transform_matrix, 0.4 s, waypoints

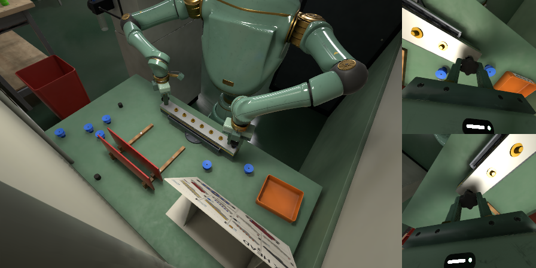R 368 -233 960, 1 -1 -100, 67 74 0, 34. L 435 163 960, 0 0 -100, -12 99 0, 34. Base. Camera 909 246 1657, -52 -26 -81, -48 88 2
right matrix: -0.744 0.668 0.008 0.368 0.668 0.744 -0.010 -0.233 -0.013 -0.002 -1.000 0.960; gripper: 0.034
left matrix: -0.992 -0.124 0.000 0.435 -0.124 0.992 0.002 0.163 0.000 0.002 -1.000 0.960; gripper: 0.034
base: 0.000 0.000 0.000

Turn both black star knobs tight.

right matrix: -0.337 0.941 0.009 0.364 0.941 0.337 -0.006 -0.233 -0.009 0.006 -1.000 0.960; gripper: 0.025
left matrix: -0.912 0.410 0.007 0.434 0.410 0.912 -0.004 0.163 -0.008 -0.001 -1.000 0.960; gripper: 0.000
